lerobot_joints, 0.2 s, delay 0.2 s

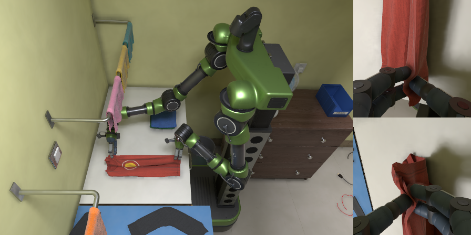R joints -12 35 52 75 -78 90, 653 82 870, 0 56 -83, 0 -83 -56, 0, tips 0 -9 144, 12 6 146, -12 7 146. L joints -36 -23 136 17 -93 127, 281 84 866, 10 26 -96, 0 -97 -26, 0, tips 0 5 146, 12 -9 146, -12 -8 146. Torso joints 619. Base. Camera 355 887 2075, -5 -68 -73, -100 2 5
{"right_j1.pos": -11.7, "right_j2.pos": 34.5, "right_j3.pos": 52.0, "right_j4.pos": 74.8, "right_j5.pos": -77.8, "right_j6.pos": 89.6, "right_grip.pos": 0, "right_thumb_x.pos": 0.0, "right_thumb_y.pos": -8.6, "right_thumb_z.pos": 144.3, "right_index_x.pos": 11.5, "right_index_y.pos": 5.9, "right_index_z.pos": 145.8, "right_middle_x.pos": -11.5, "right_middle_y.pos": 7.1, "right_middle_z.pos": 146.4, "left_j1.pos": -35.8, "left_j2.pos": -23.4, "left_j3.pos": 136.2, "left_j4.pos": 17.2, "left_j5.pos": -93.4, "left_j6.pos": 126.9, "left_grip.pos": 0, "left_thumb_x.pos": 0.0, "left_thumb_y.pos": 4.6, "left_thumb_z.pos": 145.5, "left_index_x.pos": 11.5, "left_index_y.pos": -9.3, "left_index_z.pos": 146.3, "left_middle_x.pos": -11.5, "left_middle_y.pos": -8.0, "left_middle_z.pos": 146.5, "t1.pos": 619.4, "forward.pos": 0.0, "left.pos": 0.0, "turn_left.pos": 0.0}

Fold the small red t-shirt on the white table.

{"right_j1.pos": -9.7, "right_j2.pos": 34.5, "right_j3.pos": 49.3, "right_j4.pos": 74.2, "right_j5.pos": -79.0, "right_j6.pos": 86.8, "right_grip.pos": 0, "right_thumb_x.pos": 0.0, "right_thumb_y.pos": 21.5, "right_thumb_z.pos": 124.4, "right_index_x.pos": 11.5, "right_index_y.pos": -17.5, "right_index_z.pos": 132.5, "right_middle_x.pos": -11.5, "right_middle_y.pos": -17.9, "right_middle_z.pos": 132.5, "left_j1.pos": -42.3, "left_j2.pos": -20.0, "left_j3.pos": 130.6, "left_j4.pos": 13.0, "left_j5.pos": -92.6, "left_j6.pos": 132.3, "left_grip.pos": 0, "left_thumb_x.pos": 0.0, "left_thumb_y.pos": -28.1, "left_thumb_z.pos": 122.1, "left_index_x.pos": 11.5, "left_index_y.pos": 16.0, "left_index_z.pos": 132.2, "left_middle_x.pos": -11.5, "left_middle_y.pos": 17.8, "left_middle_z.pos": 131.7, "t1.pos": 619.4, "forward.pos": 0.0, "left.pos": 0.0, "turn_left.pos": 0.0}
